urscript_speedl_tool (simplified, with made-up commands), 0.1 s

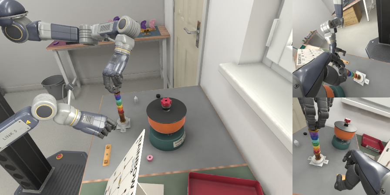R -208 492 489, 6 93 37, 99 -1 -13, 29, tips 16 17 107, 16 78 108, 6 44 74, -10 40 66, -22 39 60. L -157 375 606, 0 100 0, 57 0 82, 22, tips 15 -28 125, 24 -64 126, 6 -65 126, -10 -43 56, -22 -42 51. Base. Camera 585, -5 58 81, 100 8 0

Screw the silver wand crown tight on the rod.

right: speedl(in_tool([0.000, 0.000, 0.000, 0.00, 0.00, 0.00]), a=5)
right: rq_move(179)
right: set_thumb([0.000, 0.000, 0.000])
right: set_index([0.000, 0.000, 0.000])
right: set_middle([0.000, 0.000, 0.000])
right: set_ring([0.000, 0.000, 0.000])
right: set_little([0.000, 0.000, 0.000])
left: speedl(in_tool([0.000, 0.000, 0.000, -0.01, 0.00, -1.65]), a=5)
left: rq_move(182)
left: set_thumb([0.001, 0.016, 0.001])
left: set_index([0.001, -0.015, -0.002])
left: set_middle([0.000, -0.016, -0.001])
left: set_ring([0.000, 0.000, 0.000])
left: set_little([0.000, 0.000, 0.000])
set_base([0.000, 0.000, 0.00])
